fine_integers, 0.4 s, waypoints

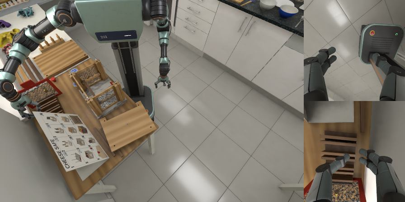R 440 -555 916, 14 8 -99, 66 -75 3, 22, tips 0 -20 146, 12 19 147, -12 19 146. L 113 288 656, 1 0 -100, 0 -100 0, 90, tips 0 54 145, 12 -53 147, -12 -53 147. Base. Camera 894 158 1734, -51 2 -86, 7 100 -2
44031,-55468,91588,-29072,-10906,-2519,2206,0,-2008,14555,1151,1934,14713,-1152,1882,14638,11321,28809,65619,31376,-2,99,9010,0,5422,14534,1151,-5298,14697,-1151,-5298,14697,0,0,0

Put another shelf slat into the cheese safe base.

54595,-51517,84818,-29091,-11063,-2525,2211,0,-2012,14551,1152,1875,14709,-1152,1893,14634,11355,28832,65576,31372,-2,94,9005,0,5414,14614,1151,-5334,14694,-1152,-5334,14694,1,-11,-1
